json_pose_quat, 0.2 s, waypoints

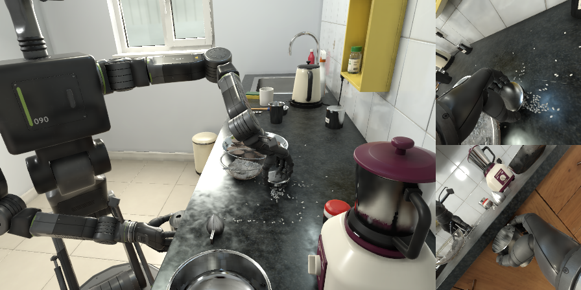R 364 221 854, 3 100 -9, 100 -3 0, 68, tips 15 6 124, 21 88 125, 4 89 125, -12 89 121, -28 89 109. L 451 521 935, 3 0 -100, -10 -100 -1, 72, tips 14 -2 124, 22 -89 125, 4 -89 125, -13 -82 121, -28 -84 109. Camera 980 -40 1410, -76 50 -42, 57 82 -6
{"right": {"position": [0.364, 0.221, 0.854], "rotation": [0.469, -0.530, -0.513, -0.486], "gripper": 0.068, "thumb": [0.015, 0.006, 0.124], "index": [0.021, 0.088, 0.125], "middle": [0.004, 0.089, 0.125], "ring": [-0.012, 0.089, 0.121], "little": [-0.028, 0.089, 0.109]}, "left": {"position": [0.451, 0.521, 0.935], "rotation": [0.003, -0.999, 0.049, -0.014], "gripper": 0.072, "thumb": [0.014, -0.002, 0.124], "index": [0.022, -0.089, 0.125], "middle": [0.004, -0.089, 0.125], "ring": [-0.013, -0.082, 0.121], "little": [-0.028, -0.084, 0.109]}}

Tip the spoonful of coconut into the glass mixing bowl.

{"right": {"position": [0.363, 0.220, 0.855], "gripper": 0.053, "thumb": [0.016, 0.027, 0.122], "index": [0.021, 0.077, 0.125], "middle": [0.004, 0.083, 0.124], "ring": [-0.012, 0.085, 0.121], "little": [-0.028, 0.090, 0.109]}, "left": {"position": [0.441, 0.523, 0.929], "rotation": [0.007, -0.999, 0.050, -0.015], "gripper": 0.057, "thumb": [0.016, -0.034, 0.122], "index": [0.021, -0.071, 0.124], "middle": [0.004, -0.080, 0.125], "ring": [-0.013, -0.079, 0.121]}}
